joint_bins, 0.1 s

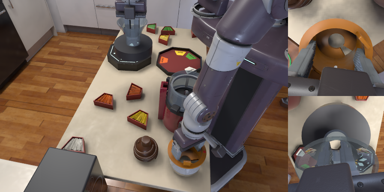R joints 13 6 21 117 0 36 -62, 360 -259 305, -1 0 -100, 76 -66 -1, 18. L joints -12 45 29 96 1 10 -88, 411 115 81, 0 0 -100, -99 16 0, 73. Torso joints 780. Base. Camera 709 297 678, -40 -56 -72, -81 58 0

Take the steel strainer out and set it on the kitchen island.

128 128 128 128 128 128 128 60 128 129 128 127 128 128 128 209 128 128 128 128
